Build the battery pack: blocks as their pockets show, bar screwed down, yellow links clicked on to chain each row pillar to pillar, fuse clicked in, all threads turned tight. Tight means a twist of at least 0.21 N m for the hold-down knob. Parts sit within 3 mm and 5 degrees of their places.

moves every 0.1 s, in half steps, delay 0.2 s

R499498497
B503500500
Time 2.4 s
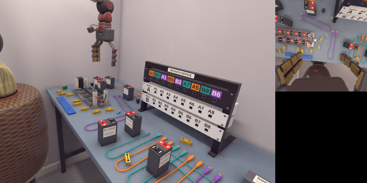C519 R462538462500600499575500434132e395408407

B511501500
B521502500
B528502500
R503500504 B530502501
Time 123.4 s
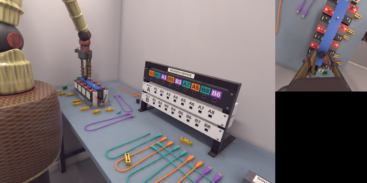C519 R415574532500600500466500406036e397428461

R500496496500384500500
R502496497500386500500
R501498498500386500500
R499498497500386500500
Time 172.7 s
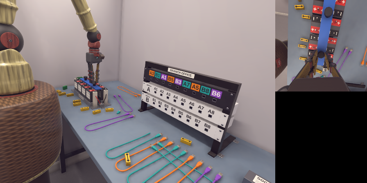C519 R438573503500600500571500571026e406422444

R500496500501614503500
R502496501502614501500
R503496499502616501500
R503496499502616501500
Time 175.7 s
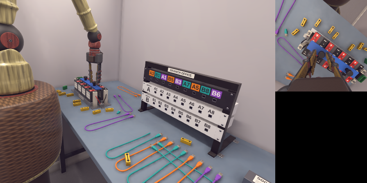C519 R438573503500600500403500523036e406422445

R500496496501390498500
R500496496500386500500
R499496497500386500500
R501498498500386500500
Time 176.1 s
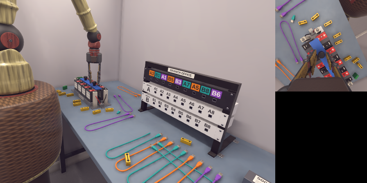C519 R438574503500600500404500473036e406422445

R501498498500386500500
R499496497500386500500
R499496497500386500500
R500496496500386500500
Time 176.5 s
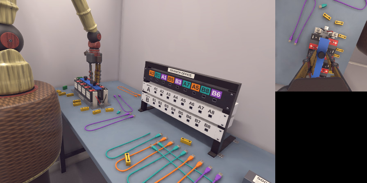C519 R438574503500600500453500412036e406422445

R500498496500386500500
R499498497500386500500
R499498497500386500500
R501496498500384500500
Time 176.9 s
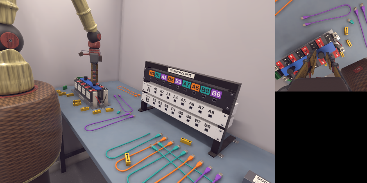C519 R438574503500600500531500405036e406422445

R502496497502384501500
R502496497502386501500
R500498496500386500500
R499496497501386498500
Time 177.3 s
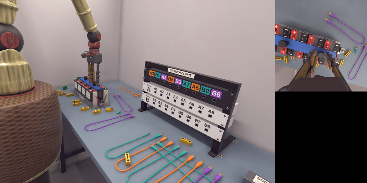C519 R438574503500600500590500457036e406422445

R499498497501386498500
R499496497500386500500
R499496497500386500500
R501496498500386500500
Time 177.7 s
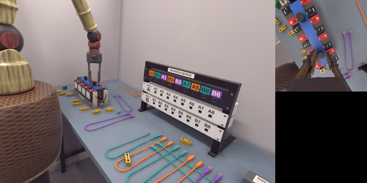C519 R438574503500600500594500535036e406422445

R500498496500386500500
R499498497500386500500
R499496497502386501500
R499496497502384501500
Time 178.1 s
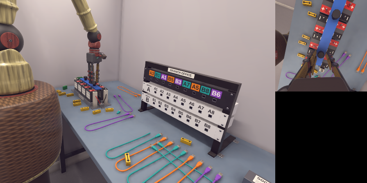C519 R438574503500600499539501592036e406422445

R502496497501384498500
R502498497501392498500
R499498497500432500500
R499498497500472500500
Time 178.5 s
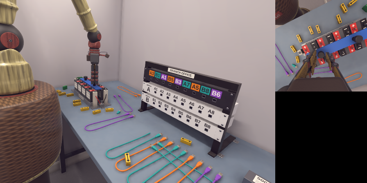C519 R438574503500600500460500592036e406422445

hold
R499496497502500501477
hold
hold
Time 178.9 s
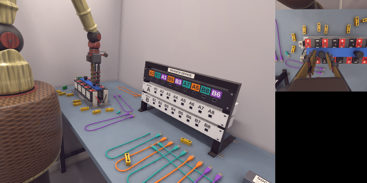C519 R438574503500600500434500575036e406422445

hold
hold
hold
hold
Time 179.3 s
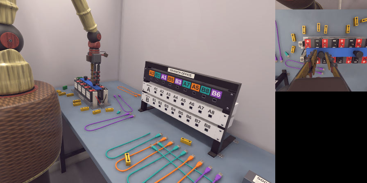C519 R438574503500600500434500575028e406422445

hold
R502496497500508500500
R502496497500546500500
R502496497498586499500
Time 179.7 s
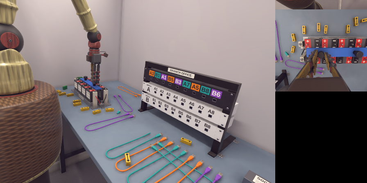C519 R438574503500600500434500575026e406422445

R502496497500610500500
R499496497500614500500
R501496498500614500500
R501496498499614502500
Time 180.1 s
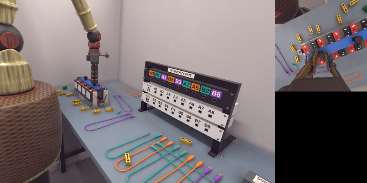C519 R438574503500600500478500598026e406422445

R501496498499614502500
R501496498499616502500
R501496498499616502500
R501496498499614502500
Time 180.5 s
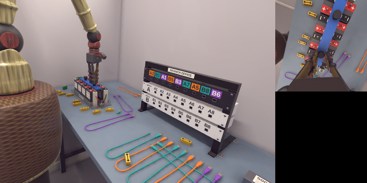C519 R438574503500600500555500583026e406422445

R501496498499614502500
R501496498499616502500
R501496498501616503500
R501496498502614501500
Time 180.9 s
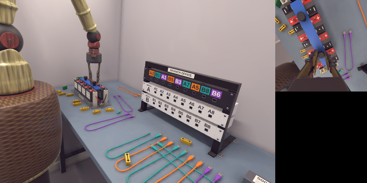C519 R438574503501600500598499517026e406422445

R503496499502614501500
R503496499502616501500
R503496499502616501500
R503496499502614501500
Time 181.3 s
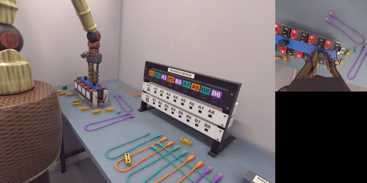C519 R438574503500600499580499441026e406422445

R503496499502614501500
R503496499503614499500
R503496499501616498500
R504496497501616498500
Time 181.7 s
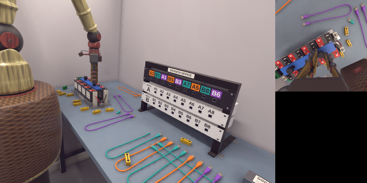C519 R437574503500600499512499401026e406423445

R504496497501614498500
R504496497501614498500
R504496497500614500500
R502496497500614500500
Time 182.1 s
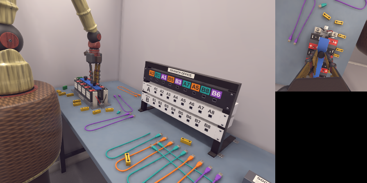C519 R437574503499600500436499423026e406422445

R502496497500614500500
R502496497500608500500
R502496497500570500500
R502496497500528500500
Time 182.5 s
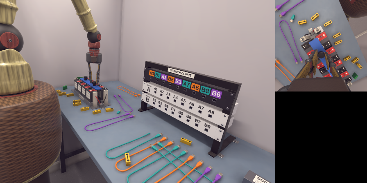C519 R438574503500600500400500492026e406422445

hold
R502496497500500500500
hold
R502496497500500500510
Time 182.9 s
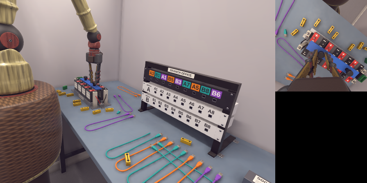C519 R438574503500600500403500524026e406422445

hold
hold
hold
hold
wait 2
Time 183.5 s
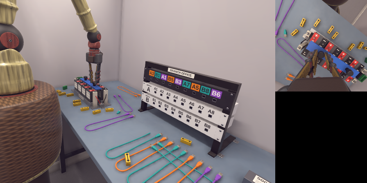C519 R438574503500600500403500525028e406422445

hold
R499498497500492500500
R499498497500454500500
R499496497500412500500
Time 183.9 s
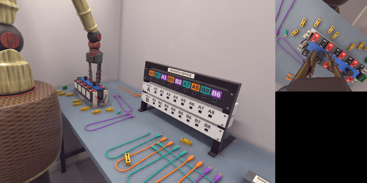C519 R438574503500600500403500524036e406422445

R499496497500390500500
R502496497501386498500
R500498496501386498500
R499496497500386500500
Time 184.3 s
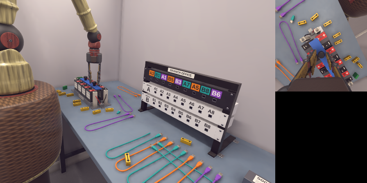C519 R438574503500600500403500474036e406422445

R499496497500386500500
R501496498500386500500
R500498496500386500500
R501498498500386500500
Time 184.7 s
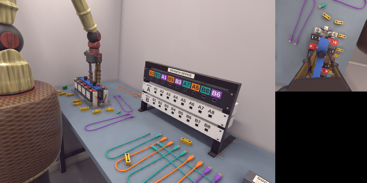C519 R438574503500600500452500412036e406422445

R499498497500386500500
R499496497500386500500
R500496496500386500500
R502496497500386500500
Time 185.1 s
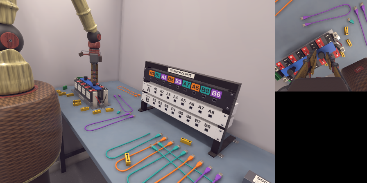C519 R438574503500600500530500404036e406422445

R502498497500384500500
R501498498500384500500
R499496497500386500500
R499496497500386500500
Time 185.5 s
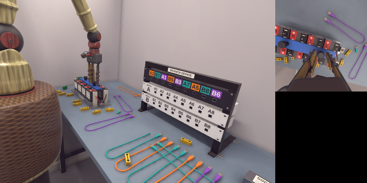C519 R438574503500600500590500456036e406422445

R499496497502386501500
R499498497502386501500
R500498496501386498500
R502496497501386498500
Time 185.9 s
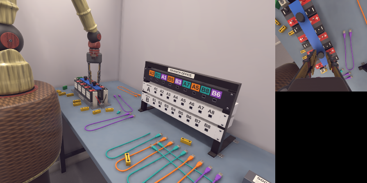C519 R438574503500600500594500534036e406422445

R499496497500386500500
R501496498500386500500
R499498497500384500500
R499496497500384500500
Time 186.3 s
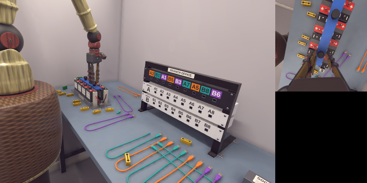C519 R438574503500600500541500591036e406422445

R499496497500386500500
R502496497503394499500
R500498496502430501500
R500498496500472500500
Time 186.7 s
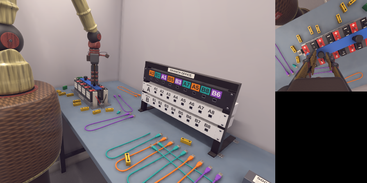C519 R438574503500600499462501592036e406423445

hold
R501496498500500500477
R499496497
hold
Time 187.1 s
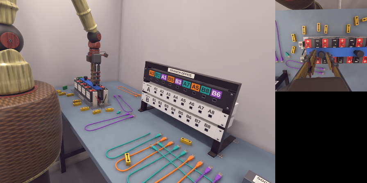C519 R438574503500600500435500576036e406423445

hold
hold
hold
hold
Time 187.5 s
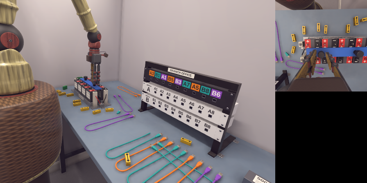C519 R438574503500600500435500576033e406422445

hold
hold
hold
R500496496500508500500
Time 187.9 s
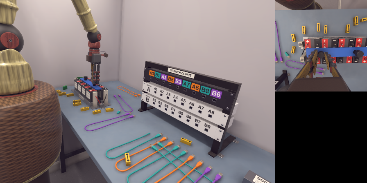C519 R438574503500600500435500576026e406422445

R500498496500544500500
R500498496500584500500
R500498496500608500500
R500498496500612500500
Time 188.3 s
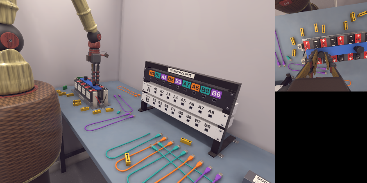C519 R438574503500600500451500587026e406422445

R499498497500612500500
R501498498500612500500
R501498498500612500500
R501498498500612500500
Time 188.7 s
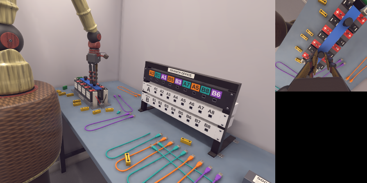C519 R438574503500600500527500596026e406422445

R501498498500612500500
R501498498500614500500
R501498498500614500500
R501496498500612500500
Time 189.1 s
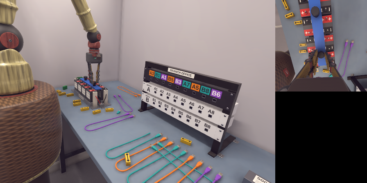C519 R438574503500600500588500548026e406422445

R501496498500612500500
R503498499502612501500
R503496499502612501500
R503496499502612501500
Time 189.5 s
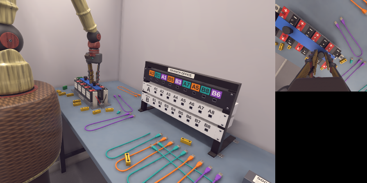C519 R438574503500600499596500471026e406422445

R503496499502614501500
R503496499502614501500
R503496499502612501500
R503496499501606498500
